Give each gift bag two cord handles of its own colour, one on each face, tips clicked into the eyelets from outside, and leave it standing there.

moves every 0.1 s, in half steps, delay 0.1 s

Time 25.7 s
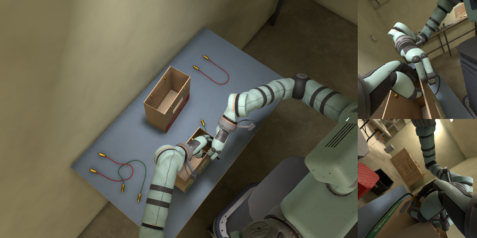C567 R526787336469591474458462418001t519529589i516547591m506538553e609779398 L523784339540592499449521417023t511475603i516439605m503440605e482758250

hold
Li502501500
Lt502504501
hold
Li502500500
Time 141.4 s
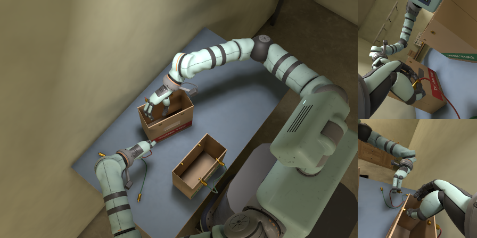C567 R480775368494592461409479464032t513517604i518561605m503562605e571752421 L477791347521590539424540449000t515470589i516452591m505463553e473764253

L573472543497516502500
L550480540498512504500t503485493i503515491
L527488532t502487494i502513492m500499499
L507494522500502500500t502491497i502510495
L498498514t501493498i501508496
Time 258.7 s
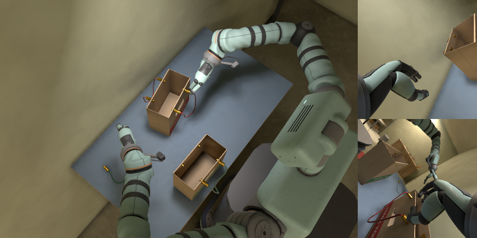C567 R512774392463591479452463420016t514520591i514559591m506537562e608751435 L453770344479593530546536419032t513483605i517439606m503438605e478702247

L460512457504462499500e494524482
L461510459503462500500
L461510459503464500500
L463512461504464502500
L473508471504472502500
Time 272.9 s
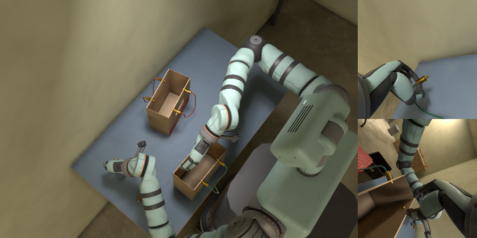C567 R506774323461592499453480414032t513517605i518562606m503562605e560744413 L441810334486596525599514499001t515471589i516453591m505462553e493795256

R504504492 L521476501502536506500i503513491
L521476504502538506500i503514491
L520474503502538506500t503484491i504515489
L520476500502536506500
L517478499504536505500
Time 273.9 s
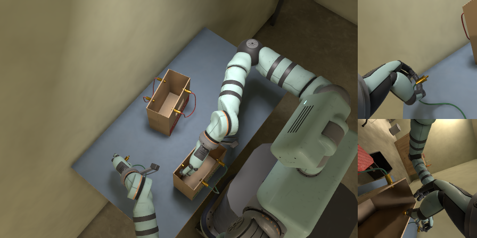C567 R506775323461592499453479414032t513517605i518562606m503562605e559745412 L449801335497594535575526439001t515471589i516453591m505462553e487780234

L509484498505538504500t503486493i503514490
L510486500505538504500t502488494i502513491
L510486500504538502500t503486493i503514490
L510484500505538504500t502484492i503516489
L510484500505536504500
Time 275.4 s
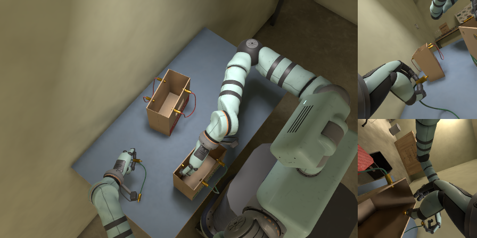C567 R506775323461592499453479414032t513517605i518562606m503562605e559745412 L465788332533589531480539410002t516472590i516453591m505462552e480769236

L569470488498538501500t501488495i502511493
L570470487498538501500t501486493i501513491
L572472488498538501500t502485493i502514490
L575472493498538501500t503484491i502516488
L579474498498536501500i503516489
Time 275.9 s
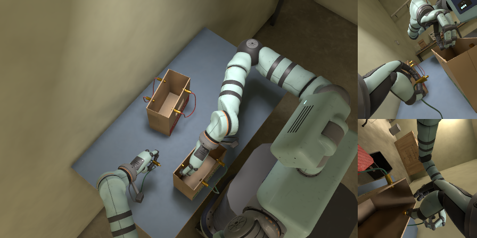C567 R506775323461592499453479414032t513517605i518562606m503562605e559745412 L482782329539590519452538421001t515471590i516453591m505462553e478766238

L569482508500528500500
R503496500501500502500 L556492518499518498500
L539496518499510498500t501486493i503514491
L524498515t501490496i502510494m500499499
L512500509t500494498i501507496
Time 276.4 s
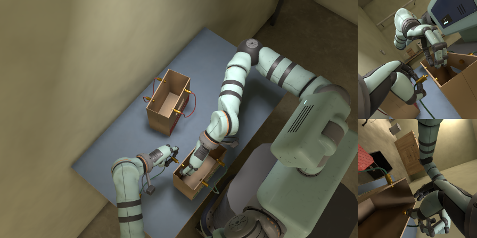C567 R506775323461592499453479414032t513517605i518562606m503562605e559744412 L495780333542590512440538429001t516471590i516453591m505462553e476767244

L505498504i501507496
hold
hold
hold
hold
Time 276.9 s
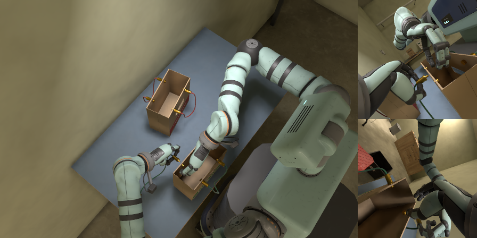C567 R506775323461592499453479414032t513517605i518562606m503562605e559744412 L495780333542590513440538429002t515472590i515453591m505462552e476767244

R504498502 L504498502
R505498504
L506498501
hold
hold
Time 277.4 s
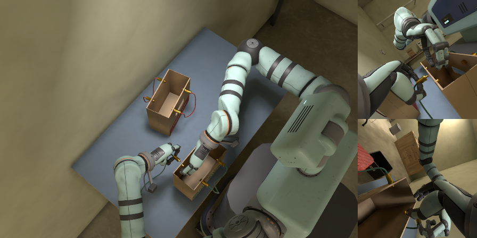C567 R506775323461592499453479414032t513517605i518562606m503562605e559745412 L495780333542590513440538429002t515472590i515453591m505462552e476767244

hold
R503506500 L501502502501500502500
R501516502500498500500 L501506502
R498526504 L504514502500500503500
R495530506 L504522502
R498528507 L503522500501500502500
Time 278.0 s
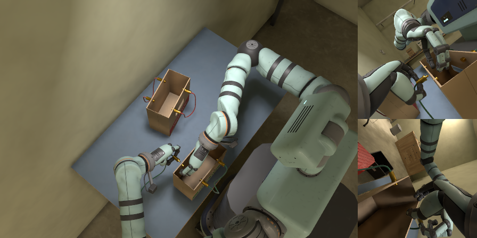C567 R505780324461592499454480414032t513517605i518562606m503562605e560749413 L495783333541590513440537429002t515472590i515453591m505462552e477769244

R501522504 L503516500
R500512503 L504510499
R498504504 L504504499
R498500504 L504500499
R500498503 L506496498
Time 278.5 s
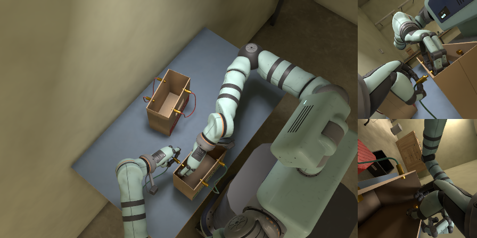C567 R504784325461592499454480414032t513517605i518562606m503562605e561752413 L495787333541590513440537429002t515472590i515453591m505462552e478771244

L508496497
R501496502 L508498494
L508498494500496500500
R500498503 L508496497500492500500
Rt498499500m500499500 L509496496500492500500t502491496i502509495m500501501
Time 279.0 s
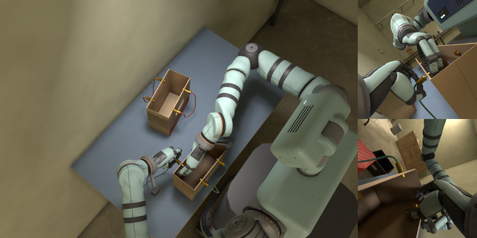C567 R504784325461592499454480414032t514518605i518562606m504562605e561752413 L496787332540590514441537428002t515472590i515453591m505462552e479771242

R500500503 L510498493500492500500t502489495i502510494
R498500504 L510498493500490500500t503487493i503512492
Rt497498500m499499500 L511498492500492500500t503486493i502514491
R496500505 L510498493500494500500t504485492i502515489
Rt496497500 L509498496500492500500t504484491
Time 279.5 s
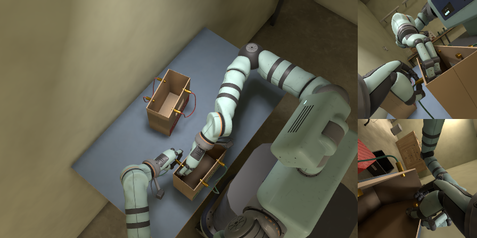C567 R504785326461592499454479413032t515518605i518562606m504563605e562752413 L498787331539590517447537424001t513471589i515453591m505463553e480771238

R496500508m498498500 L506498495501486502500
Rt495497500 L505498494501484502500
Rt494497500 L509500496500496500500
L512500499500510500500
R494500509t493496500 L513498500500518500500
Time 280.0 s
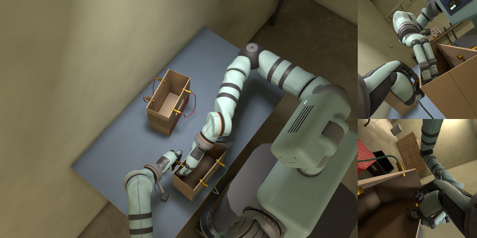C567 R504785326461592498455479413031t515518604i518562606m504563605e562752413 L498787331538590520452538420000t512470589i516453591m505463553e481771236

L513496500500516500500
R493502508t492496499 L510494497500502500500
Rm498498500 L508494494501490502500
Rt490496500 L510496493501490502500
R493500508t490495500 Lt507485492
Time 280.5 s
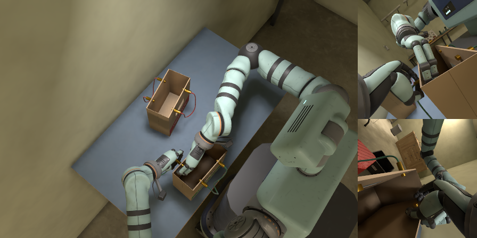C567 R503785326461592498455479413031t515518604i518562606m504562605e562752413 L498787331538590519450538422000t511470589i516453591m505463553e481771236

Rt490495500 Lt505485492i503516490
Rt489495500 L508500497
hold
Rt488495500
L509498496500498500500t507484491i504517488
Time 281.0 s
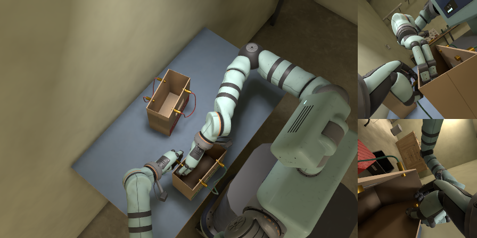C567 R503785326461592498454479413031t515518604i518562606m503562605e562752413 L498787331538590519451538422000t510470589i516452591m505463553e481771236

Rt488494499 L508498494500492500500
Rt487494499 L507498492501486502500i504518487
Rm499497499 L509500496500496503500
Rt487493499 L512500499498512501500
L513500500500520500500
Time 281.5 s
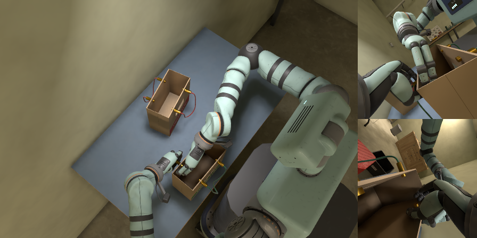C567 R503785326461592498454479414031t514518604i518562606m503562605e562752413 L498787330538591520452537420000t510470589i515453591m505463553e481771235

L514498502500518500500
R494498509t487494499 L512494499501504502500
Rt486494499 L510494493501490502500
R493500508 L508498491500490500500
hold
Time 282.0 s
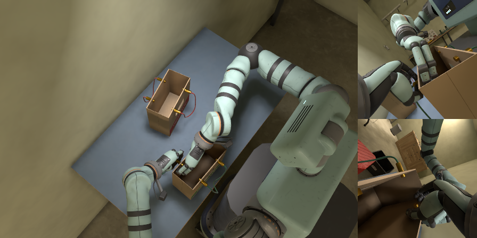C567 R503785326462592498454479414032t514517604i518562606m503561605e562752413 L498787330538590519451537421000t510470589i515453591m505463553e481771235

L509500496
Rt486494499
Rm500498500
hold
Rt485493499
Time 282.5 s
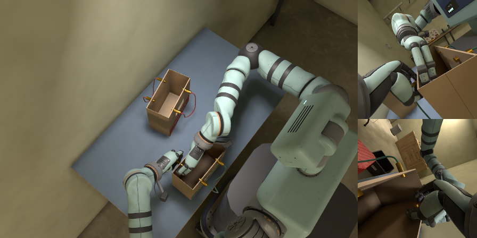C567 R503785326462592498454479414032t514518604i518562606m503562605e562752413 L498787330538590519452537421000t510470589i515453591m505463553e481771235

hold
hold
hold
hold
Rt484492498m499499500
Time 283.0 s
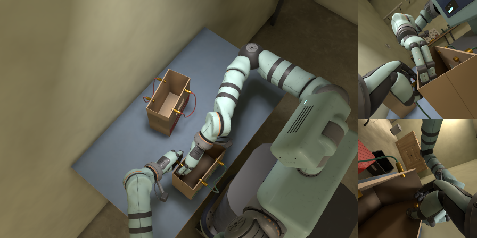C567 R503785326462592498454479414031t514518604i518562606m504561605e562752413 L498787330538590519452537421000t510470589i515453591m505463553e481771235

hold
hold
hold
hold
Rt483492499
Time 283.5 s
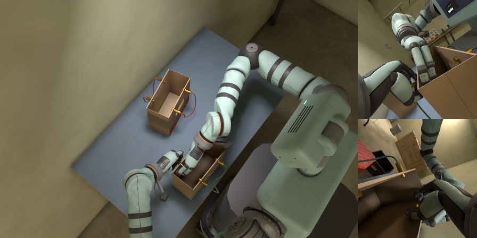C567 R503785326461592498454479414032t513517604i518562606m504561605e562752413 L498787330538590519452537421000t510470589i515453591m505463553e481771235

R496500508501502502500 L509500498501502502500
R499500506501506502500t483492498 L507498500501508502500
R500498503501512502500 L506498501501512502500t505488494i503513492
R501498502501514502500t485492498 L503498500500514500500t501496498i501504498
R503498500501512502500t487493498m499500501 L501498502500514500500t499500500i500499500
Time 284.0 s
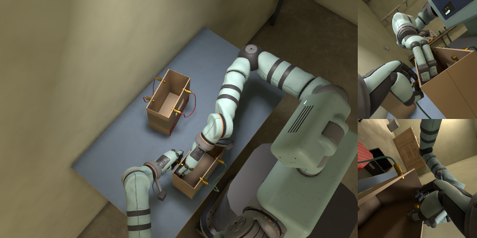C567 R503785326461592501448479417034t508515604i518562606m503561605e561754412 L498787331540590517446538425001t511471589i515452591m505463553e480771238

R504496499503508500500t490494499m499501501 L503498500501510502500t499501500
R504496499501504502500t493497499m500501501 L503498500
R504496499501502502500t496500499m501501500 L503498500498502501500t500501499i500501499
Rt499502500 Lt500505501i500497499
Rt509506501i500496499m501499499 Lt502508501i499493499m500501504
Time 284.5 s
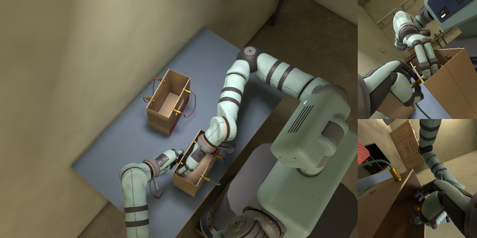C567 R504785325461592503444479420038t500511603i518562606m503561606e560754411 L498787331540591514442537427005t510474589i515449592m505462553e479771240

Rt512513499i500492498m500496498 Lt504508501i499492499m500500505
Rt511504501i500501500m500501500 Lt504502501i499496500m500500505
R503496500t506501500i500503500 L503494500m500500505
R504488499i500505501 L501484502t501497501i500501501m500500504
R508476497m500501500 L500474503m500500504
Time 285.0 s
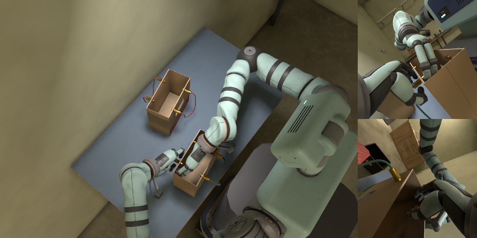C567 R504784325461592503444479420032t512517604i518561605m503562605e560753411 L498786331540591514442537427013t514479591i514443591m505463560e479770240

R511462492 L491464504498502501500m500500502
R513454490 L476466508494504502500
R512454493 L451494515484508505500
R511464494 L432524514476514508500
R508480497 L436542496478520511500
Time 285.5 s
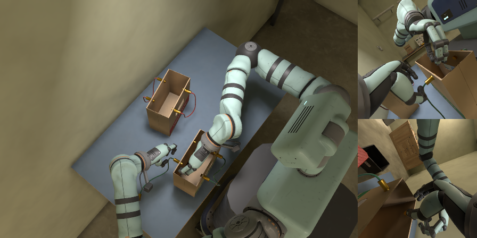C567 R506774323461592503444479419032t513517604i518562606m503562605e558745411 L487784333538593502437527428011t514477591i514443592m505463562e473763249

L453550471484526515500
L472546451492530516500
L487538437497532515500
L495536434498532514500
L496534435500532513500
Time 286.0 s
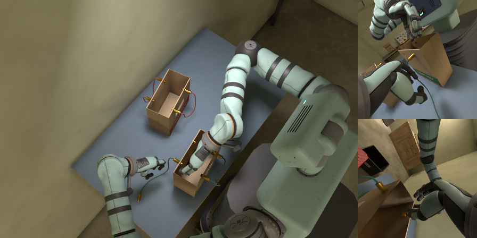C567 R506773323461592503444479419032t513517604i518562606m503562605e558745410 L478796319524596487416513447011t514477591i514443592m505463562e473762248

L494534436500534513500
L493534438501534512500
L492534446501534512500
L487530457500534510500
L481526475499534508500
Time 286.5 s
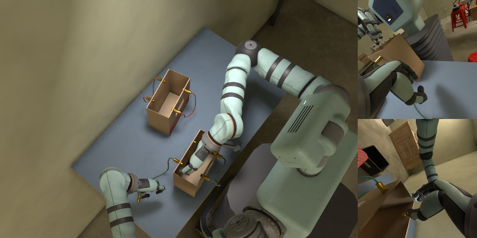C567 R506773323461592503444479420032t513517604i518562606m503562605e558745411 L475807304508598483403504476011t514477591i514443592m505463562e475762242

L475524494496534505500
L471522512495536504500
L467520523495536504500
L463518528494534505500e483492573
L466516528494532505500e486486571
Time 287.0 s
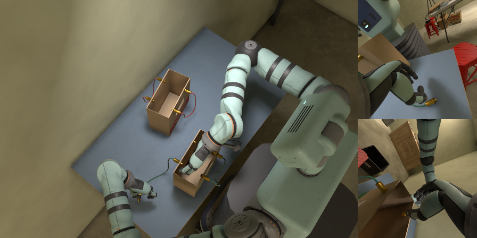C567 R506773323461592503444479420032t513517604i518562606m503562605e558745411 L465814306499598478400501509011t514477591i514443592m505463562e472762256

L476510521495524504500e491490554
L487504512497514502500e495494534
L496500505500506503500e498498517
L501496502501502502500
L503496500
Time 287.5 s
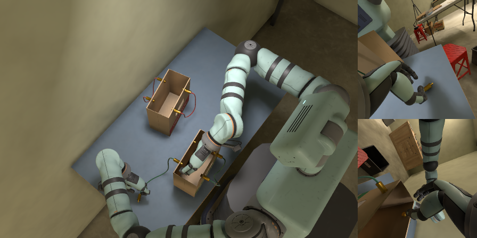C567 R506773323461592503444479419032t513517604i518562606m503562605e558745410 L461816309495597476402500522011t514477591i514443592m505463562e470760263

hold
L503500500
L504510499
L506522501e503512508
L508540501500498500500e506520511
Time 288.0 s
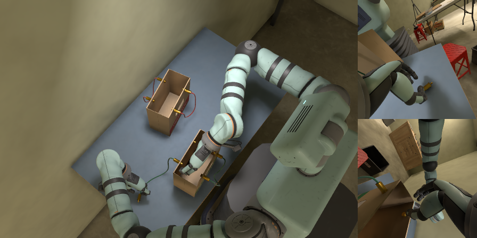C567 R506773323461592503444479420032t513517604i518562606m503562605e558745411 L461819309495597476402500521011t514477591i514443592m505463562e471762264

L507550500
L506540501501498502500
L504522499
L504510499
L503504500
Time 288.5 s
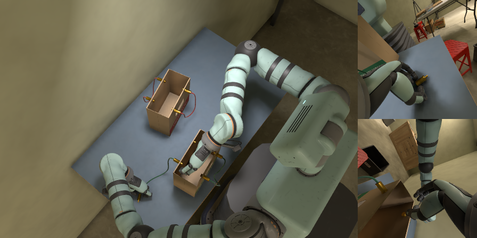C567 R506773323461592503444479419032t513517604i518562606m503562605e558745411 L462828309495597477402500520011t514477591i514444592m505463562e473767265

hold
hold
Lt500498500i500503500
Lt500496500i500505500
hold
Li500504501
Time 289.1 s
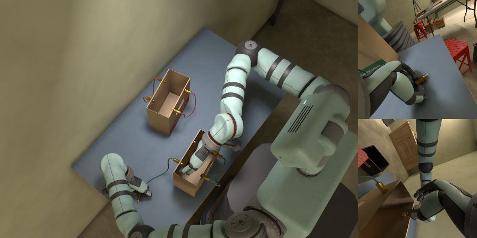C567 R506773323461592503444479420032t513517604i518562606m503562605e558745411 L462828310495597477402499520007t515475590i515448591m505463562e473768265

Lt500498501i501504501
Lt500498501i501504501
Lt500498500i501505500
Lt500499499i500503499
Lt500492496i501509495m500500498
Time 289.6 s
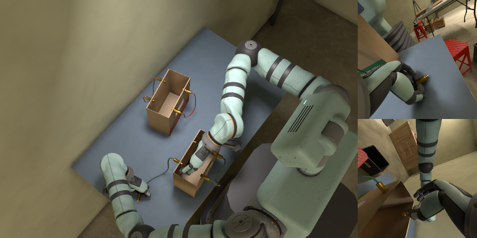C567 R506773323461592503444479419032t513517604i518562606m503562605e558745411 L462828310495597477402499520003t515473590i516452592m505463562e473768265

Lt502485492i503513491m500500497
R504496505 Lt502484491i503514490
R512496519503494498500 L503492500t502483492i503515491m500500497
R519496535506488495500 L504482502
R530496553511480494500 L508472507500496500500t502486494i503513493m500500497
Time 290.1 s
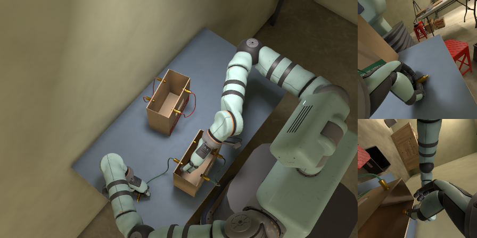C567 R508773327462593504448482417032t513517604i518562606m503562605e561743414 L462827310495597477402500520000t515471589i516453591m506463558e472767265

R538496567514476492500 L515468516500492500500t502491496i502510495
R539496571518476491500 L525468533500484500500t501494497i501507496m500500497
R534500565517478492500 L534472547500476500500
R523506543511484494500 L540474560499470498500m500500498
R512508519506492495500 L545478566499466498500m500500498
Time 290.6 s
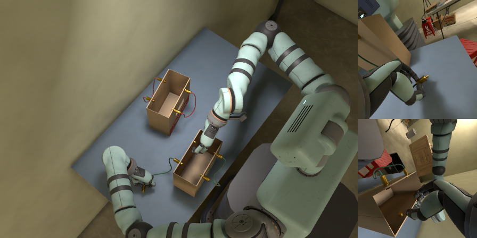C567 R517774344467594509465496406032t513517604i518562606m503562605e574736425 L469820320499597476400500502001t515472590i515453591m506463555e471764268

R505504506 L546478568502464499500t501492497i502508496m500499498
R503500500 L546478568502464499500t501490495i502510494
L546478568500466500500t502488495i503511493
L544476567502466499500t502487493i501513491
L529464558505466496500t503485492i502514490
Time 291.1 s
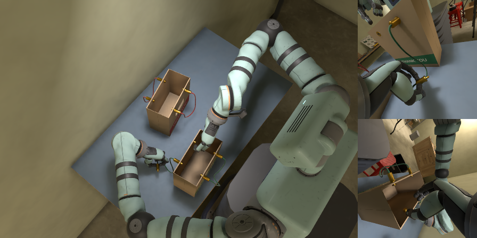C567 R517775345468594510466498406032t513517604i518562606m503562605e574736425 L482814341509597477406501467001t515471589i516453591m506462553e472765275

L513448543510466493500t503484491i504515489
L489430521513472488500
L470418503516476485500
L464414492518478484500t502484492
L475416487518478484500
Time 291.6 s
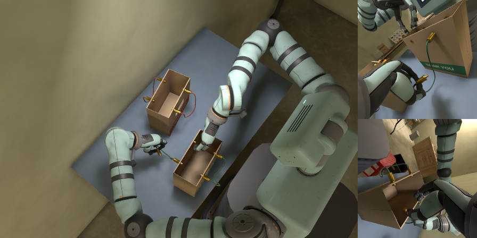C567 R517775344468594510466498406032t513517604i518562606m503562605e574736425 L478796345523597492416516447001t515471589i516453591m506462553e470759270

L503430490515476483500
L533446497511472484500
L558460504506468485500
L576470507505468486500
L587474515505468486500
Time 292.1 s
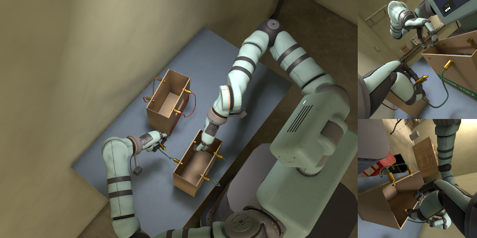C567 R517775344468594510466498406032t513517604i518562606m503562605e574736425 L488782345535593509437531429001t515471589i516453591m506462553e471759256

L586478520506472488500
L569486525506480491500
L551494527504488495500
L531500524500494497500
L519502518t502486493i503514491
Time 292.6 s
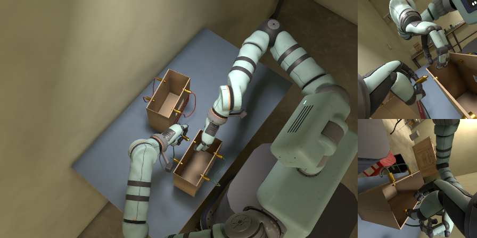C567 R517775345468594510466498406032t513517604i518562606m503562605e574736425 L504780352539590518452537421001t515471589i516453591m506462553e472762256

Lt502491496i502510494
Lt501494498i501507496
L502498499
hold
hold
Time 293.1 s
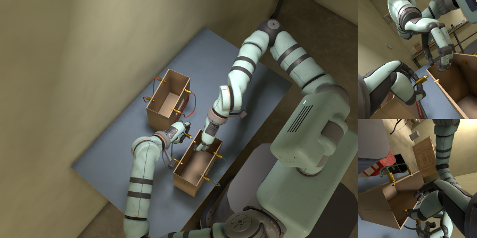C567 R517775344468594510466498406032t513517604i518562606m503562605e574736425 L505780353539590518452537421002t515472590i515453591m506462553e472763257

hold
hold
hold
hold
hold
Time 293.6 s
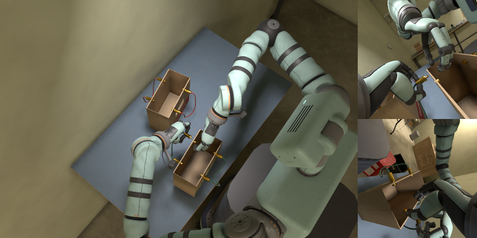C567 R517775344468594510466498406032t513517604i518562606m503562605e574736425 L505780353539590518452537421002t515472590i515453591m506462553e472763257

hold
hold
hold
hold
hold
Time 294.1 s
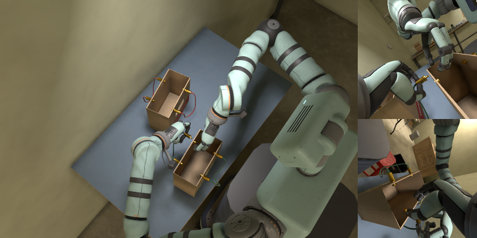C567 R517775345468594510466498406032t513517604i518562606m503562605e574736425 L505780353539590518452537421002t515472590i515453591m506462553e472763257

hold
hold
hold
hold
hold
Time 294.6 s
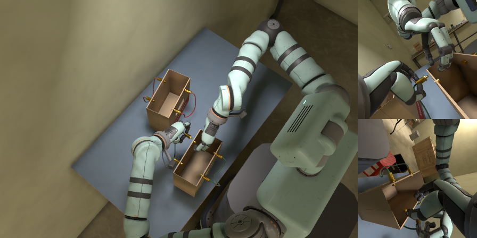C567 R517775344468594510466498406032t513517604i518562606m503562605e574736425 L505780353539590518452537421002t515472590i515453591m506462553e472763257

hold
hold
hold
hold
R500506500501500502500 L503502500500502497500
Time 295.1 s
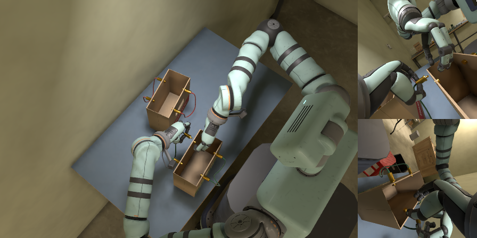C567 R517775344468594510466498406032t513517604i518562606m503562605e574736425 L505780353539590518452537421002t515472590i515453591m506462553e472763257

R498516501 L503506500499502496500
R498526504 L503516500498502497500
R496532505e504538502 L503522500498502497500
R495530504 L503522500
R497522502 L503518500499502498500
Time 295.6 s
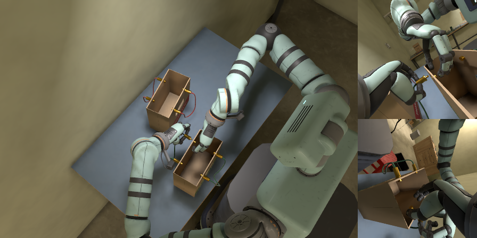C567 R515783346467594510466499406032t513517604i518562606m503562605e575743425 L505786353543589516452538421002t515472590i515453591m506462553e473766257

R498512501500500503500 L504510499
R498504501 L503504498
R497500502 L505500496
L506498498
L508498497t502492497
